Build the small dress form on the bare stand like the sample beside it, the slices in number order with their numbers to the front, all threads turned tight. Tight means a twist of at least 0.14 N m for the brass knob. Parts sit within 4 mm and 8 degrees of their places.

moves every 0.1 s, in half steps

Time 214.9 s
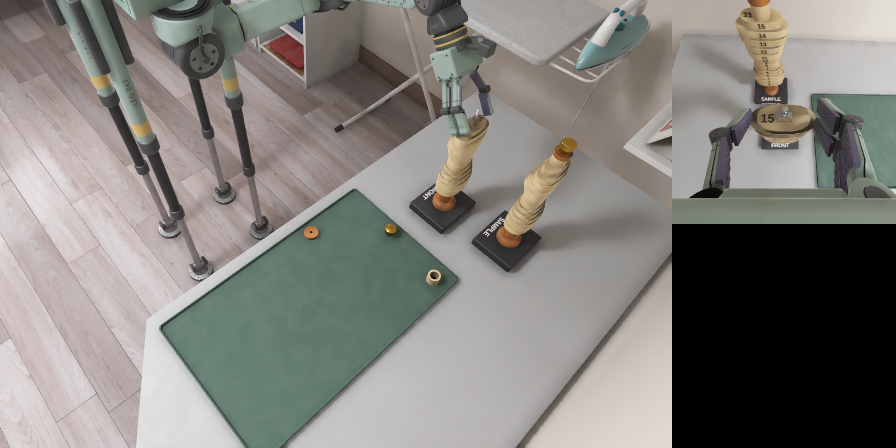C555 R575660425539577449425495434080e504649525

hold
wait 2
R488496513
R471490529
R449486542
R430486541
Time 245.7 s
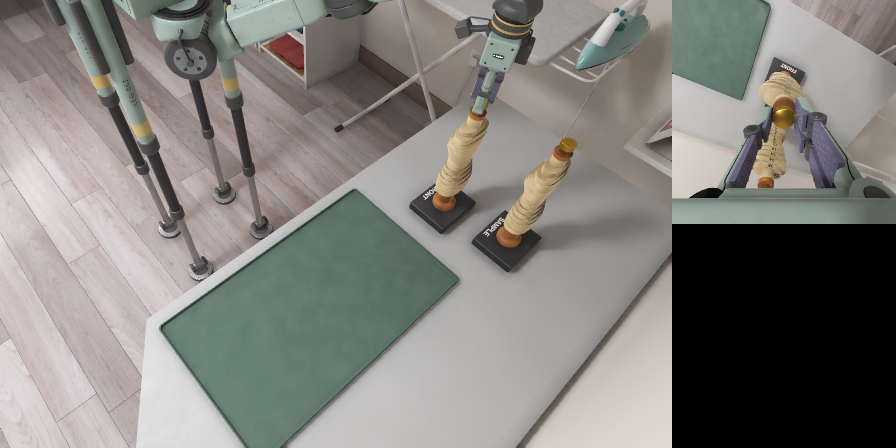C555 R576647425500600500543500591031e511623475

hold
hold
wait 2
R503500500
R504500498500494500500
R502500497500468500500
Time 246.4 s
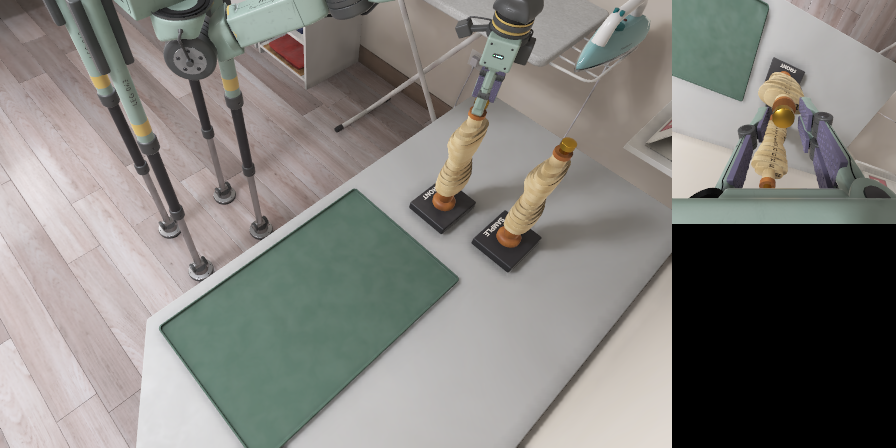C555 R576647424500600500542500591038e511623475

R501500498500438500500
R500500500500412500500
R500500500500398500500
R500500500501390498500
R500500500500388500500
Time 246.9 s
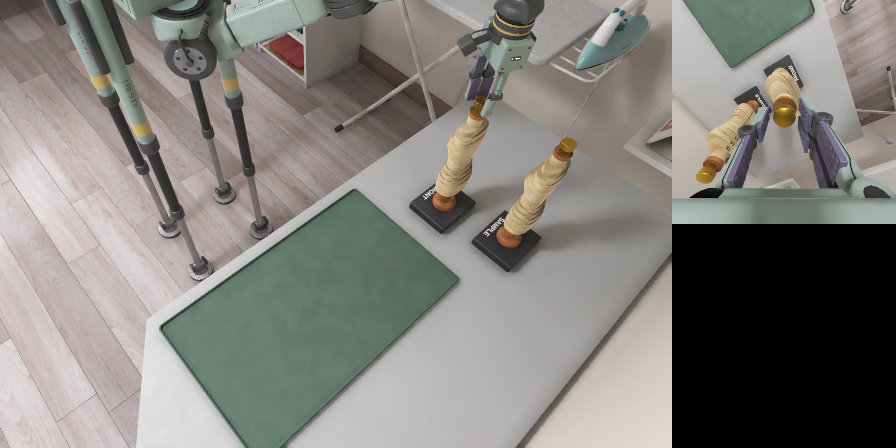C555 R576647424500600500469500595038e510622475

R500500500500388500500
R500500500500388500500
R500500500500388500500
R500500500500388500500
R500500500500390500500
